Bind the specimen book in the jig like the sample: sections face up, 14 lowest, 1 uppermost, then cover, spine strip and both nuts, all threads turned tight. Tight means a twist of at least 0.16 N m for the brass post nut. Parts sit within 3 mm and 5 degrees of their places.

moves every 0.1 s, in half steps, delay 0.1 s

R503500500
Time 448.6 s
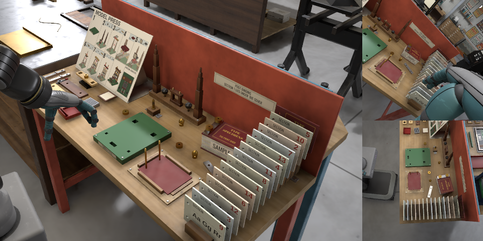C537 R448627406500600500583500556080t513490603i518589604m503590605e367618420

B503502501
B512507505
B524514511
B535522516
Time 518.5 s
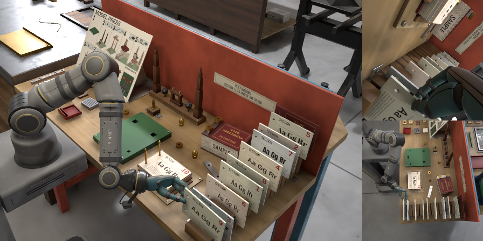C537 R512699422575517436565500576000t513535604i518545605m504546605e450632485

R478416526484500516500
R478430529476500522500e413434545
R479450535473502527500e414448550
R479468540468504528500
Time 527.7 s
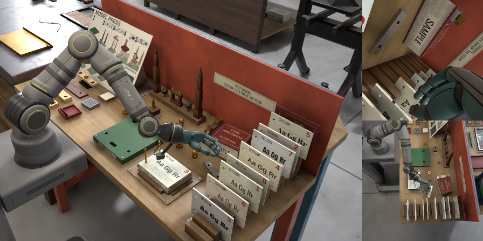C537 R537691458574519436564510576009t513528605i518551606m503550605e437628508

R534526469510500488500
R531520469505500494500
R526512475
R518506481
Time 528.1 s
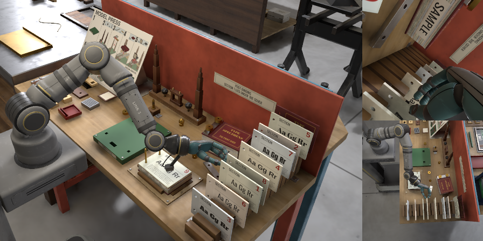C537 R543695453575518436565500576009t513528605i518551606m503550605e445635504

R513502487
hold
R503498497
hold
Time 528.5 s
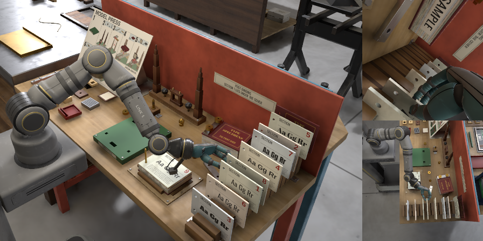C537 R545695451575518436565500576009t513528605i518551606m503550605e447637502

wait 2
Rt500503500i500496500m500498500
Rt500505500i500494500m500495500
Rt500505500i500493499
Rt500505500i499494499m500495500
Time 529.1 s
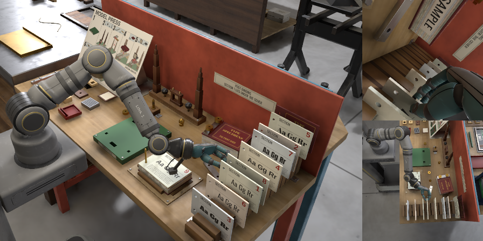C537 R545695451575518436565500576003t513531605i518547606m503547605e447637502

Rt500501499i499498499
Rt501514494i499491496m500496498
Rt503527486i498483491m501493495
Rt505535479i498477487m501490493
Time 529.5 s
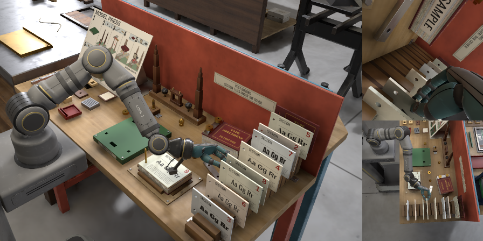C537 R545695451575518436565500576000t513532604i518545605m503545605e447637502

R500498500t505533481i497478488
R497486503
R496470505
R491444511
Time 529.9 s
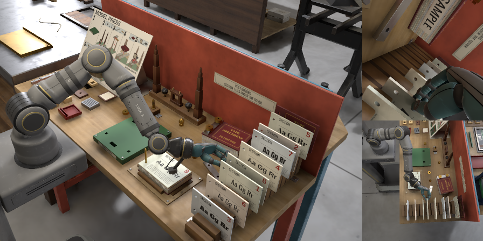C537 R545694451575518436565500576000t513534604i518545605m504545605e447637502

R487420515499500502500
R482402521495500503500
R475394526489500509500
R472400531482500519500
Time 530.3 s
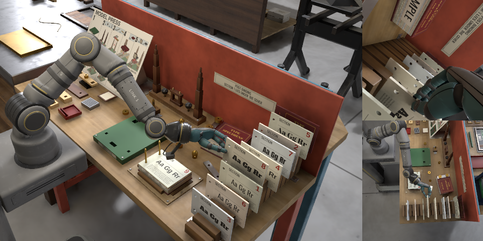C537 R543680454575517436565502576000t513534604i518545605m504545605e440627502

R467410533475500526500
R460438529469500531500
R453466528466502531500
R446492528466502531500
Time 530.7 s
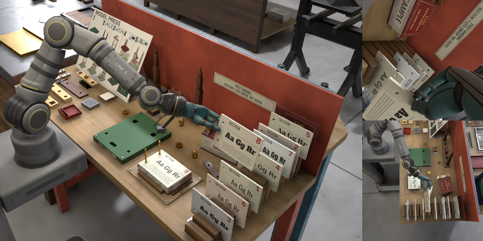C537 R536665459572519433562524574000t513534604i518545605m504545605e425613500

R442508529466502531500
R440514528466502531500
R439518527466502531500
R439518527466502531500
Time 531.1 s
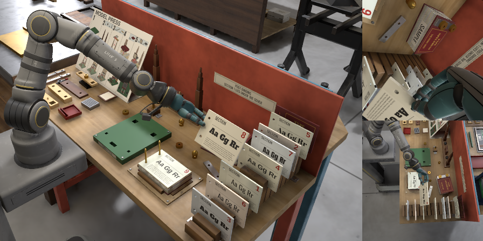C537 R525667464568518429555551565000t513534604i518545605m504545605e413608500

R439518527466502531500
R441518527466502531500
R441522527467502533500
R444528526467502533500
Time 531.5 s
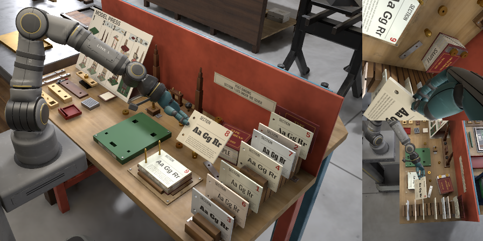C537 R514670469564515425543574552000t513534604i518545605m505545605e405607502

R447532526469502534500
R450534526469502534500
R451534527469502534500
R450536526469502534500
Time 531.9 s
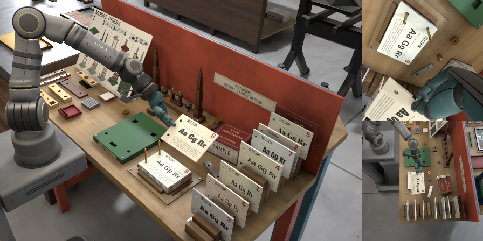C537 R502676474560512421524591533000t513534604i518545605m505545605e402607503

R450536526469502534500
R451538524471502535500
R451538524471502535500
R455542523473502532500
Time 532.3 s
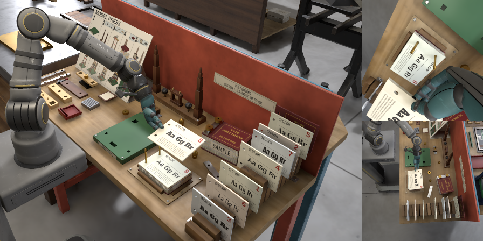C537 R493683479557509418503599514000t513534604i518544605m505545605e403610507

R461546519477502528500
R476554514485502518500
R488558505
R496550502497500503500
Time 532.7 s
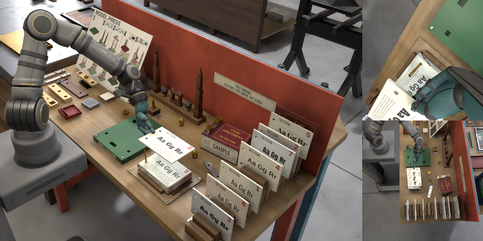C537 R488691482555507417491600503000t513534604i518544605m505545605e405613512

R498536499
R501518498
hold
hold
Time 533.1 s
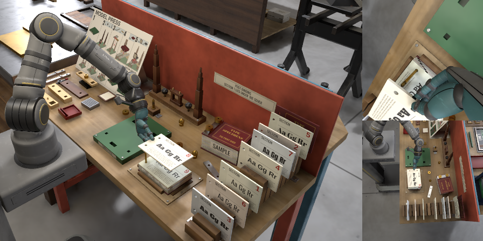C537 R487697481555507417490599502000t513534604i518544605m504545604e407617517

hold
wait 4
R503500500504504495500
R503502500509508492500
R503508500511510491500
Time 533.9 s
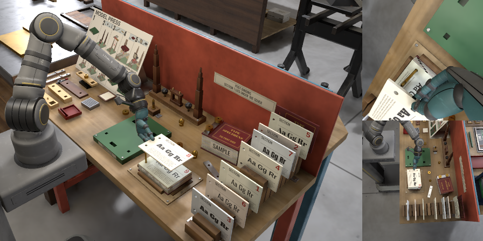C537 R487697481554508416492600503000t513534604i518544605m505545604e407617517

R501512498508508494500
R500516500504504495500
R500516500
hold
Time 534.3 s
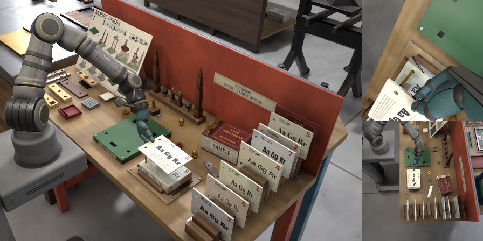C537 R487699481551509414496600508000t513534604i518544605m504545604e408618518

hold
R501500498
R501500498
hold
R501502498
R500510500502500501500
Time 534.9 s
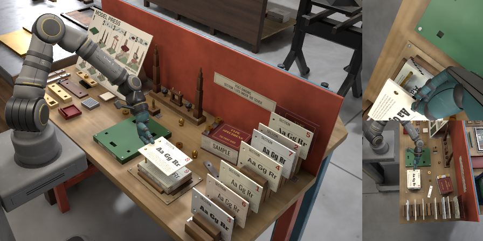C537 R487700481551509415496600508000t513534604i518544605m505545604e408619518

R500520500505500504500
R500530500506500505500
R501536498506498505500
R501532498505498504500
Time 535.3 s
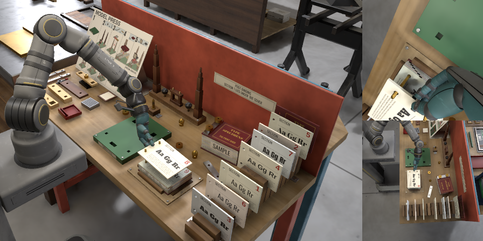C537 R487704481551512415495599511000t513534604i518544605m504545604e409619518

R501522498
R501512498502500501500
hold
hold
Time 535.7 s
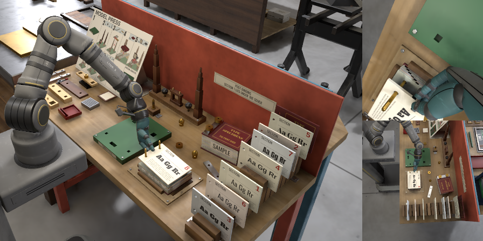C537 R487708481551514415493599512000t513534604i518544605m504545604e412621519

hold
Rt504525487i498483491m500491495
Rt501509497i499494498m500497499
Rt500499500i500501500m500501500
Rt500499500
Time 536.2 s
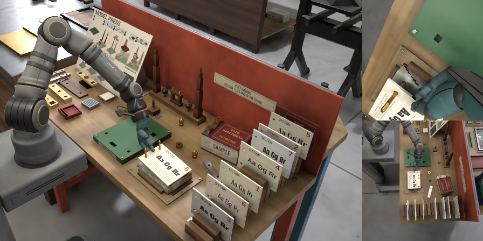C537 R487709481551515415493599513000t513533604i518545605m505545605e412621519

Rt500499500i500502500m500502500
Rt500499500i500502500m500503500
Rt500498499i500503500m500504500
Rm500505500
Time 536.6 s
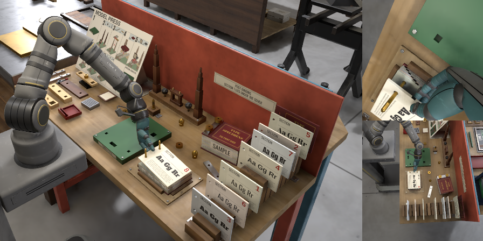C537 R487708481551515415493599513003t513531605i518547606m505547604e412621519

Rm500505501
Rm500506502
R500500500
R497500503m500506502
R494500508m500507502
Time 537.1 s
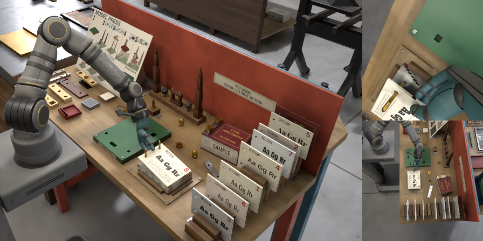C537 R487708481551515415493599513007t513529604i518549606m505547603e412621519

R488496514501500498500
R485484518504500495500
R486454517510500488500m500499501
R493426512518500481500m500496500e445448457
